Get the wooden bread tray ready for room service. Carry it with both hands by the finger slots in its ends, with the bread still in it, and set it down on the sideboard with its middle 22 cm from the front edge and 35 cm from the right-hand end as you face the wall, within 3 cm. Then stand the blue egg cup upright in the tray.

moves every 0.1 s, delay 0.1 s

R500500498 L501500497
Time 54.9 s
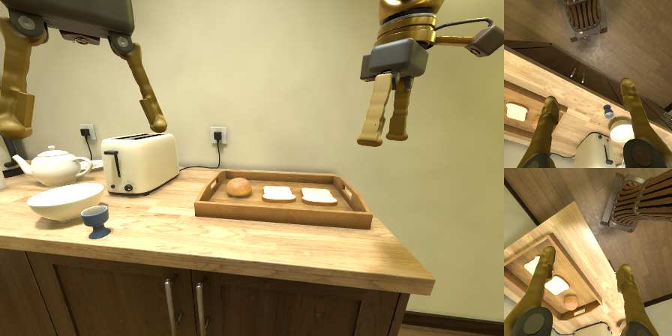C516 R551510323500600498420499440100e524408269 L458506301500600500420499440100e440423230

R499500500500499500500 L502500499501499499500
R495503503500498500494 L502501500501498497497
R486508508501495501500 L503505501503496494500
R475514514501492501494 L503509503504494490497
R464519520501488501500 L504514505506491486500
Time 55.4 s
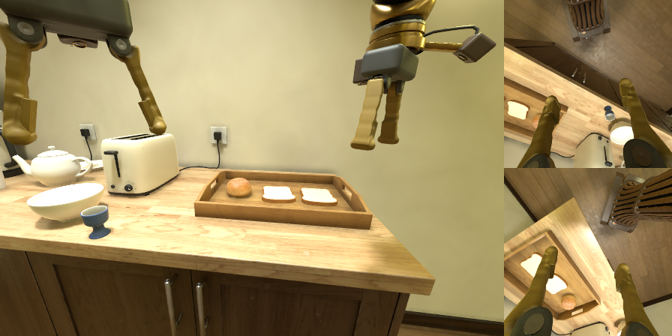C516 R549512325500600498422499438091e524409270 L458507302504600501422504438094e439423230

R456523525501486502494e479523532 L504517506507489482497
R451526528501484502500e478527535 L504517507507487481500
R449528529502483503494e477530536 L505517506507487480497
R448528529502483503500 L505516506506486481500
R448528529502483503494 L505516506506485481497
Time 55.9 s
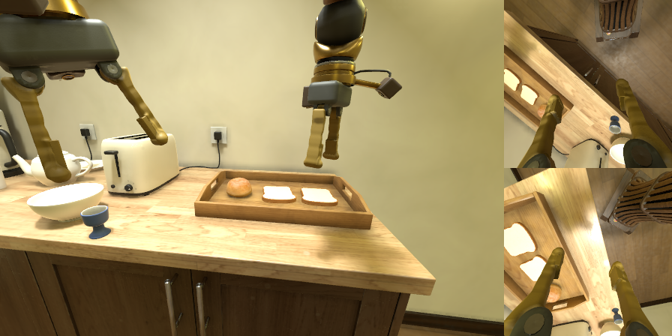C516 R529523338498600499438498421076e518416280 L460514305529595513438529427088e426429229

R447528529502483503500 L504515506505484481500
R447529530502483503494 L504514507505484481497
R447529530502483503500 L504513507504483482500
R448528530502483503494e476548533 L504513507504483483500
R448528529502483503500 L504513506503482483500
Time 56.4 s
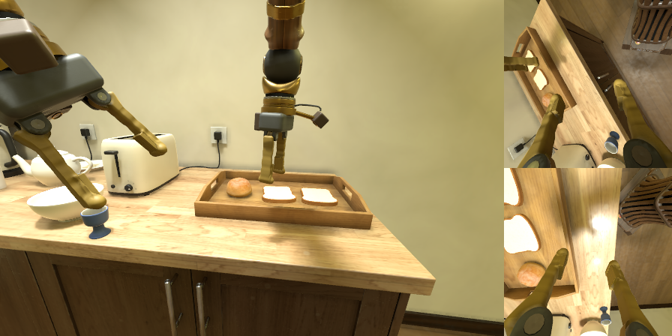C516 R507535351495600500459498409058e512427291 L461520308548584527466546418082e415436227

R449527528502484503496 L503512506503482483495
R452525526502485502500 L502511506502482483500
R458523523502486502497 L502510506502481483497
R465519519502488502500 L502510505501481484500
R472515516502490502500 L502510505501481484497
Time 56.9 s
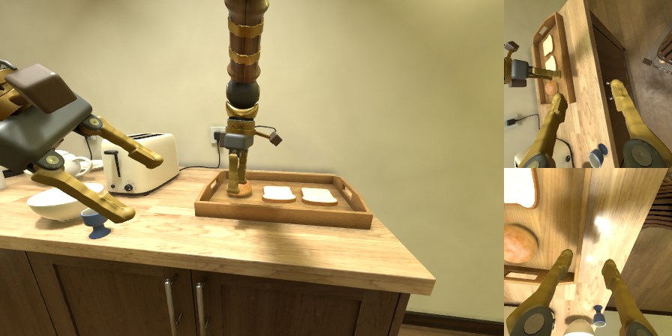C516 R488545362493600500478498402051e506442299 L462525311557570543500552415074e406445226

R480510511502493502500 L502509505500481485500
R487507507501495501500 L501509505500480485500
R493504504501497501500 L501506504500484488500
R497501501
hold
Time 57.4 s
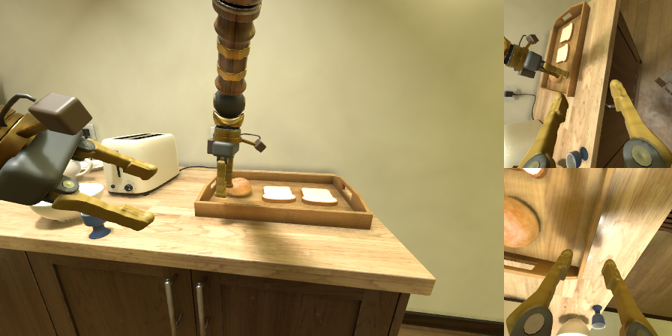C516 R482549366492600501486499401051e505448302 L462529314557560556529549418071e401453225

L502499499500498499500
hold
hold
hold
hold
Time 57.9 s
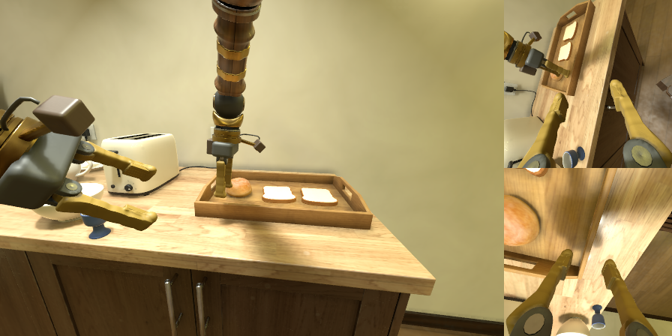C516 R482549366492600501486500401051e505448302 L462529314557559557532548419071e401454225

hold
L502499498
R502498497 L503498498
hold
hold
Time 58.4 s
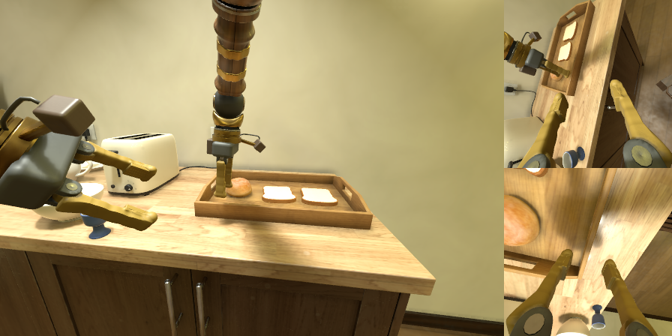C516 R482549366492600501486500401051e505448302 L462529314557559557532548419071e401454225

R502499498 L502499498
hold
hold
R501507498500500501495 L500502501500494496497
R500516499500500501488 L500504504499488492495
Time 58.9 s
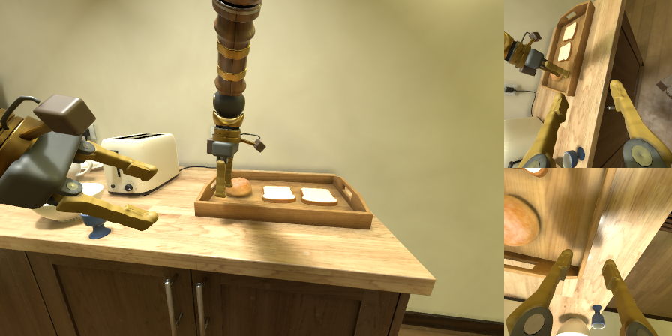C516 R482549366492600501486500401051e505447302 L462529314557559557532548419071e401454225

R499530499 L499507506498482488500
R499537500e493549515 L499507506498480487497
R499535500e494548513 L499507506498479487500
R500526499501500500461e495542512 L500506505497479487497
R500514499 L499507504497478488500
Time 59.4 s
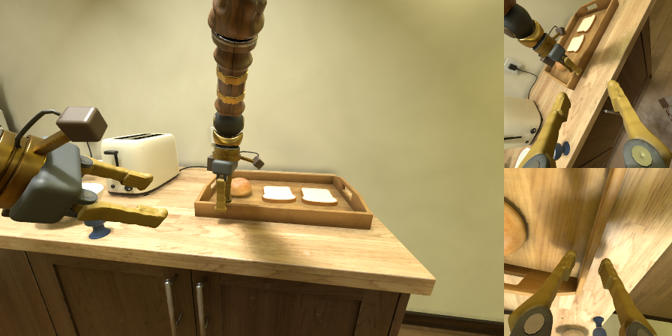C516 R481561366491600501486499401035e504456305 L461532316550553569558539428060e398460224

R502506497 L499506504496478489497
R503501494501499501500 L499506504496478489500e504516510
R505501488500498500500 L498506504496478489500
R508501477500495500500 L498505504496478490500
R511501464499493500500 L499504503495477491495
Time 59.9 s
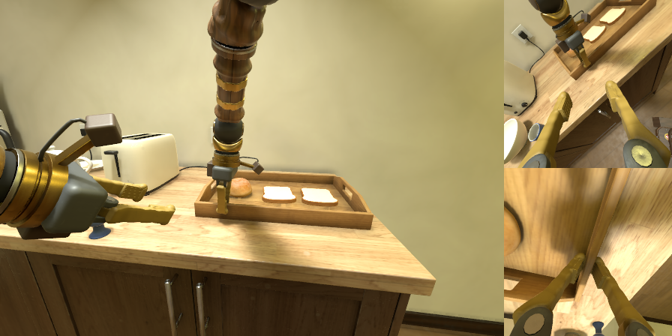C516 R482563364491600502488501401011e504456305 L460535319533550580584522451057e398467226

R515500452499490500500 L499504502494477492500
R518499445500489501500 L498504502494477492497
R521498442500488500500e502482492 L498504502494477492500
R523498441500489500500e503483493 L497503502494477493497
R524498443499489500500e504487495 L498502502494477494500
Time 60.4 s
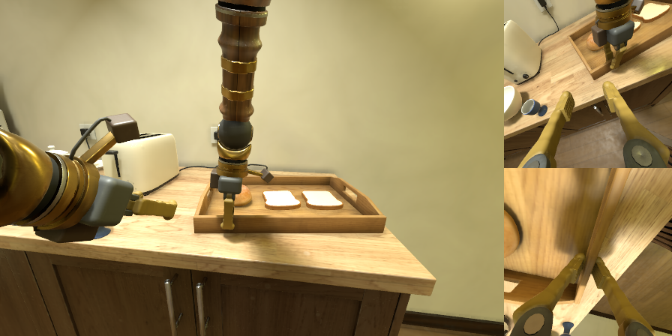C516 R487564347491600501502501400010e506446302 L459536321515554583597510476046e402467231

R525498447499490500500e507489498 L497502501493478495500
R524498454499491500500 L498502501493479496500
R521498461499493499500 L498501500494481496496
R516498471499495500500 L498501499495484497500
R511498480 L498500499496487498500
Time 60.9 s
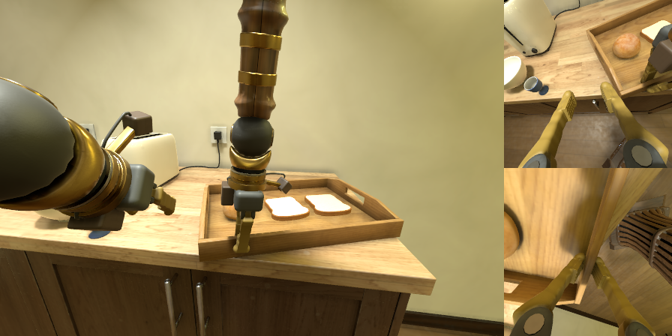C516 R495564328491600499516500401010e512437301 L457537322495561579600502505042e408466237

hold
L500500498
R503498497500501500500
hold
R502498498
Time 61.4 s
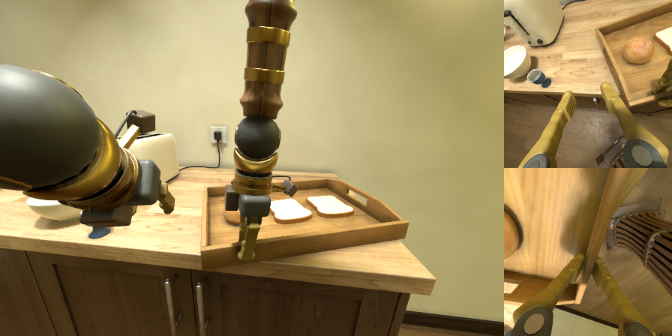C516 R497564325491600498519500402010e515435302 L457537322489563577599501514042e411466239

hold
hold
hold
hold
hold
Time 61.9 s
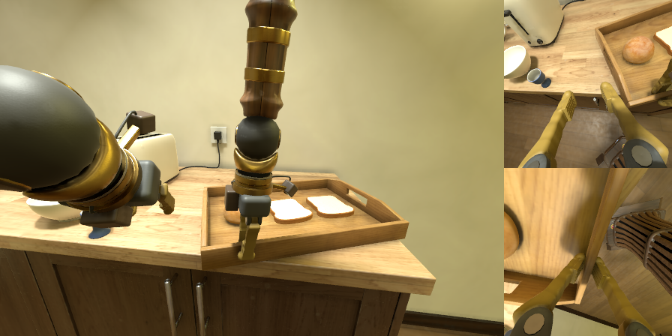C516 R497564325491600498519500402010e515435302 L457537322489563577599501513042e411466239

R502498498500501500530 L500500498499498499500
R502497498 L500500499499497499500
R502491498 L501500499499497499500
R503483499500501500516
R503467500
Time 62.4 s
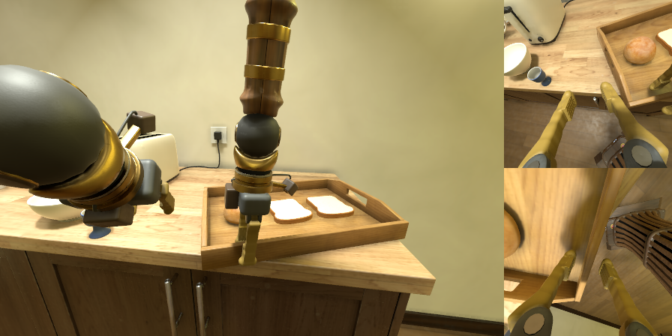C516 R497561325491600498518500402041e515434300 L457538322488564576599500516042e412466240

R506453500500501500500
R512449506501504500500
R521454511500509500500e500482479
R530469519500515501500e503493494 L501499498
R536483524500520501500e505502508
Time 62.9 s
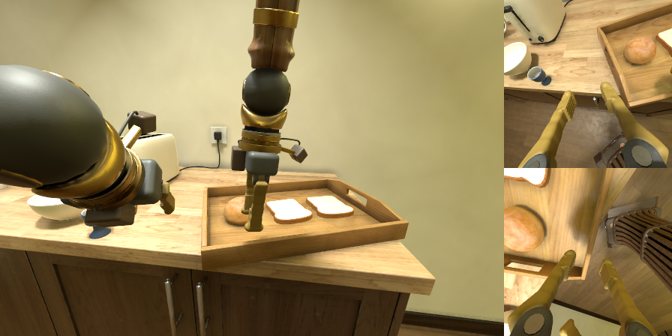C516 R500545327491600499512501401041e518423291 L457538322488564576599500516042e412466240

R541494528501523501500e508509519 L502499500
R544499530501524501500e509513524 L503499502
R546501531501525501500 L506499505
R547502532501525501500 L508499508
R547502532501525501500 L510499513500499500500
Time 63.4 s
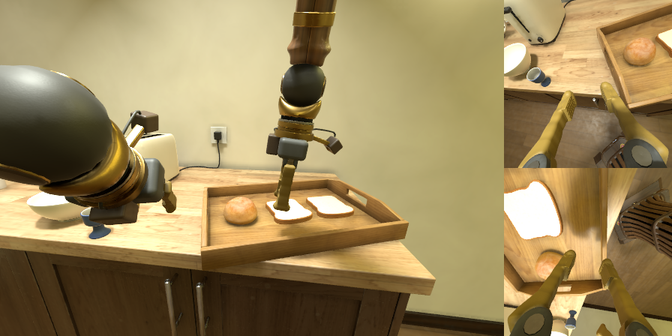C516 R517543339489599503481501402041e526421295 L457537324488564576599500516042e412466240

R547502532502524501500 L513499516
R548502531502524501500e504521524 L516498521500499500500
R547502531502524501500e502522524 L519497524500499500500
R547502531501525501500 L520497527
R546502532501525501500 L520498528500499500500
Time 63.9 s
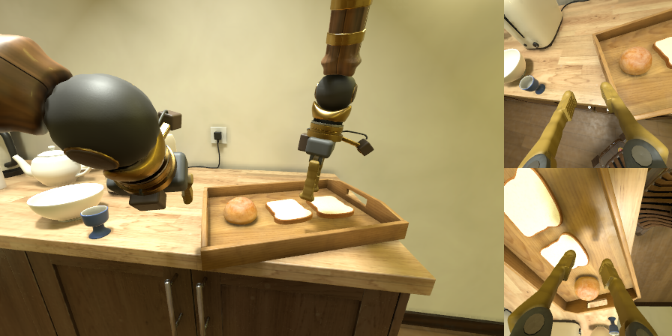C516 R535544352489599508449501414041e535424303 L463537332487564575598500518042e419467245

R547502532501525501500 L520499527500499500500
R547501531501525501500 L518500525500498500500
R547501531501524500500 L516502522
R547501531502524500500e499532523 L514505520
R547502531502524501500e499534523 L510509516
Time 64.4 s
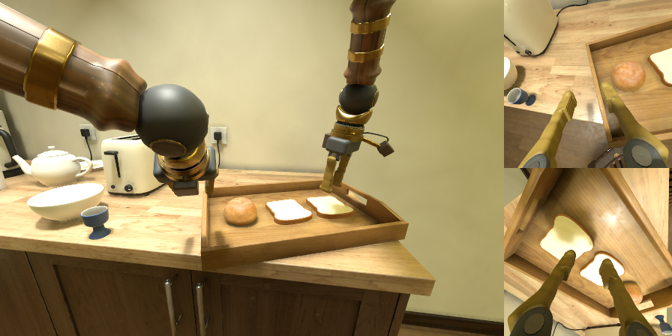C516 R554545365491599512423501437041e542430310 L470538343485565575598500520042e430470251

R546502531502525501500 L506512511
R546501530501524501500 L503513507
R544501528501523501500 L501513504
R539501524501520501500 L500512502
R533501520501517500500 L500510501
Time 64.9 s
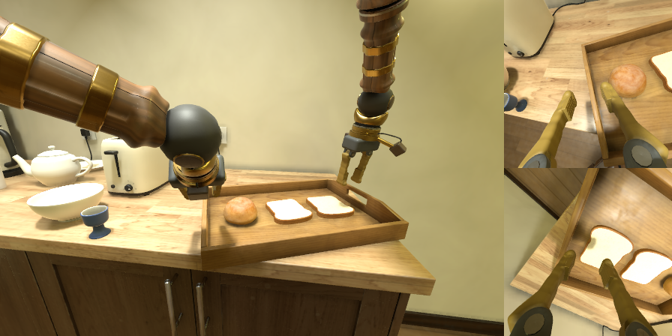C516 R572546377495599516406500466041e547439317 L472542348485565575598500520042e436475253

R524500514501512500500 L501507499
R516499509501508500500 L500504499
R509499504501505500500
hold
L501500497
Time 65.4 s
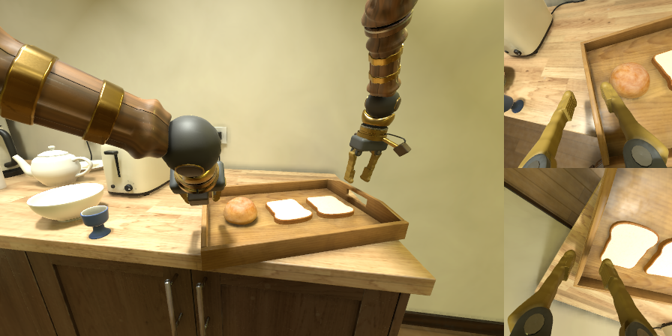C516 R579547382497599517402500480041e550445320 L472545349485564575598500520042e437477253

R502498499
hold
hold
R501503498 L501505499
R501509499 L500511501
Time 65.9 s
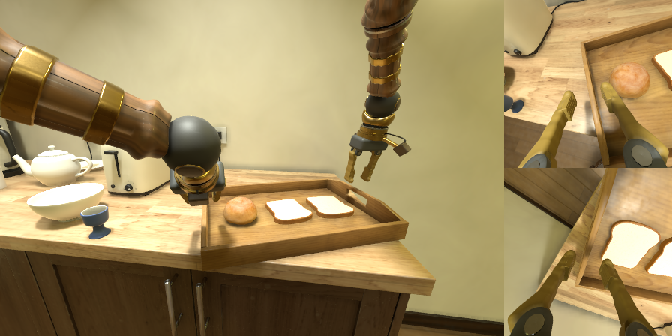C516 R580547382497599517402500480041e551445320 L472545349485564575598500520042e437477253

R501520499 L499522504
R501527500e494533513 L499531506
R501530500e494535513 L499533506
R501527500e493533511 L499530505
R500520500e494528509 L499523502
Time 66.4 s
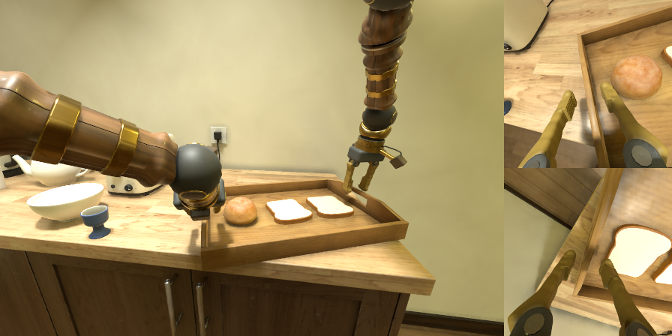C516 R580556383497599517402500480041e551450323 L471555352485565575598500520042e440484254

R501513498501500500500e493523507 L499515500
R501506498 L500508499
Le505516499
hold
R501499499500500500460 L500500496500500500460
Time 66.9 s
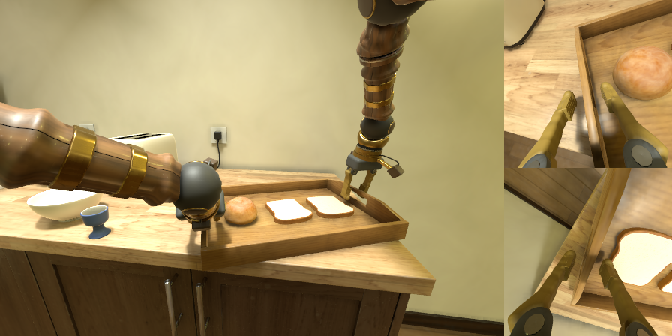C516 R579561383497598517402500480041e552454324 L471560353485564575598500520042e442489254

L500499496500500500460
L500499496500500500460
L501499497500500500468
R502498498
hold
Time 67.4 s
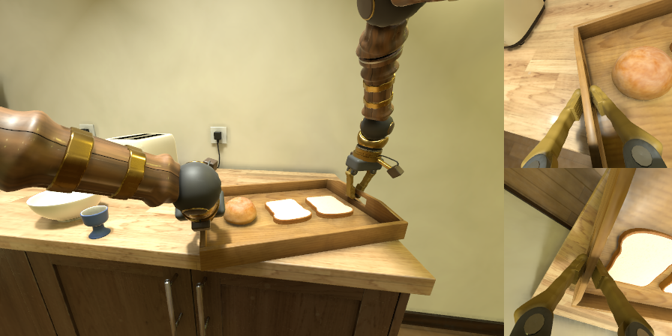C516 R579561383497598517402500480003e552455324 L471560353485564575598500520007e441490254

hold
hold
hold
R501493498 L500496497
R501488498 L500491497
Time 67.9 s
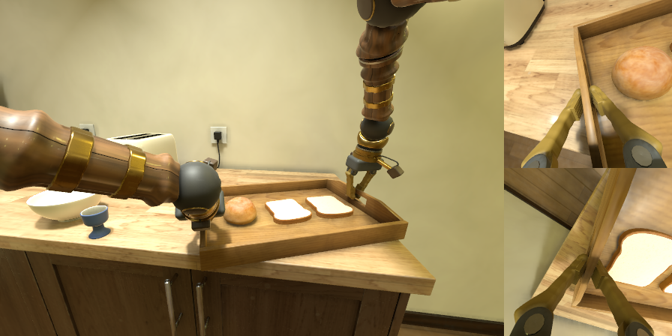C516 R579561383497599517402500480002e552455324 L471560353485565575598500520006e441490254

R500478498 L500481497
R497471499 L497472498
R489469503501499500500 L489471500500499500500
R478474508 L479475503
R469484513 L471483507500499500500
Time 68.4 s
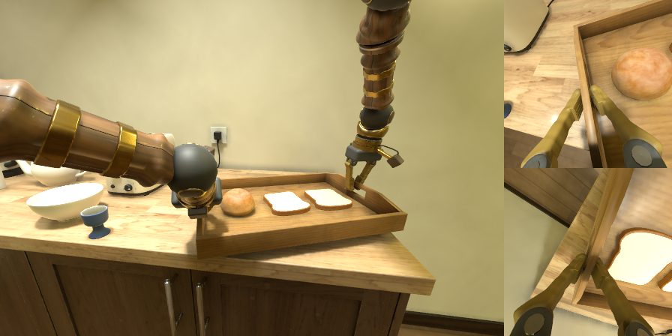C516 R577553384497598517402500480007e551450323 L469553354485565575598500520009e439486254

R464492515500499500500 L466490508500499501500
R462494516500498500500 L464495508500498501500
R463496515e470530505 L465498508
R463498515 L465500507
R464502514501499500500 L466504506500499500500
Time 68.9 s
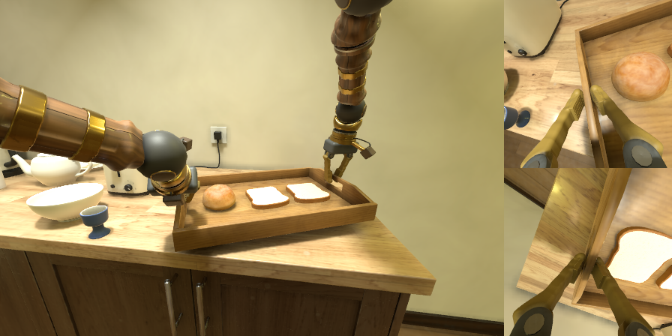C516 R563551392497599517402500478010e542452322 L455551359483565574598500522011e435484253

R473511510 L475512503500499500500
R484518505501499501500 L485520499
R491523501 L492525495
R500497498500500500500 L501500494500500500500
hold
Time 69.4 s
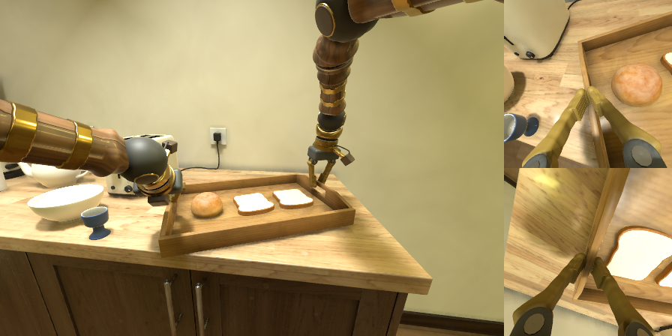C516 R555557396496598517403500477010e536460325 L447552364483563576597500522000e434488254

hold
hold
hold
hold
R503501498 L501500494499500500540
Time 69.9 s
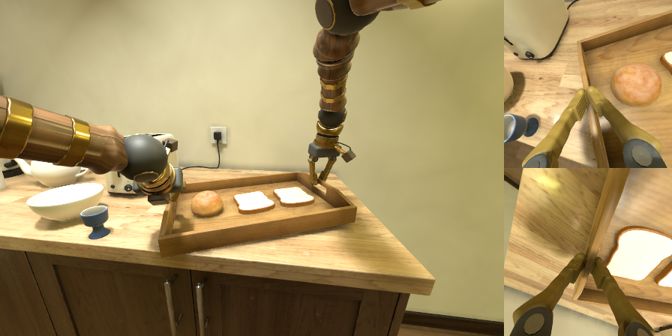C516 R555554395497599517403501477010e536458323 L448552363484564575598499522000e434487252

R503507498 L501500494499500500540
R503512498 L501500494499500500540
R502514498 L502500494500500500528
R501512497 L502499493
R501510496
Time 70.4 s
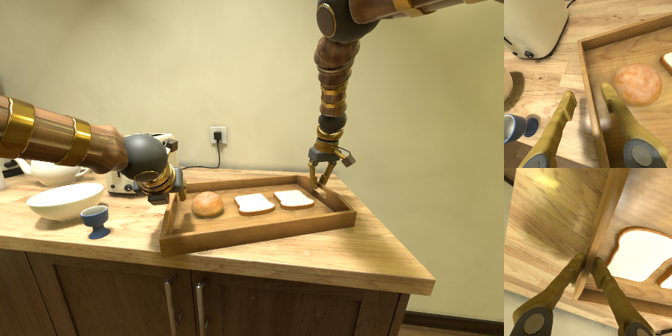C516 R556558396498598517403502477010e537461324 L448552363484564575598499522042e435487253

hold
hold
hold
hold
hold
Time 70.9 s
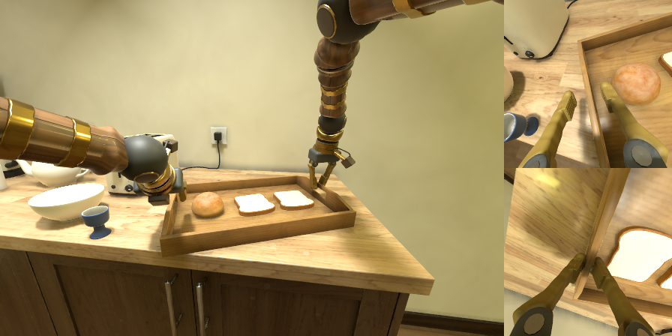C516 R556558396498598518403502477010e537461325 L448552363484564575598499522042e435487253

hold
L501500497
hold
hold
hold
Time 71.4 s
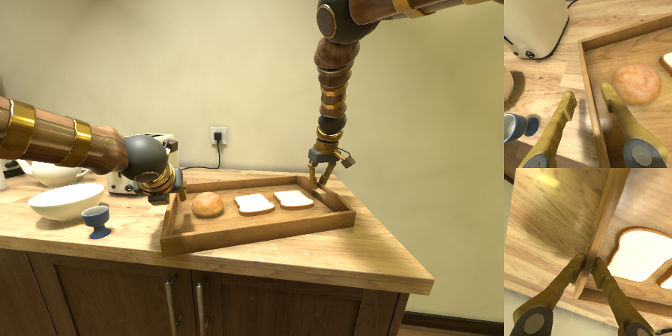C516 R556558396498598518403502477010e537461325 L448552363484564575598499522042e435487253

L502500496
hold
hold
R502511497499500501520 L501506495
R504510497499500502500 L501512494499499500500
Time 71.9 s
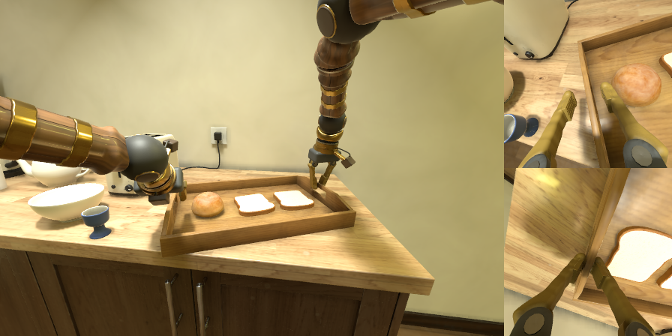C516 R556558396498598518403502477010e537461325 L448552363484564575598499522042e435487253

L501519493
L502521490499499501500
L501518489
L501514490499499501500
L501508493
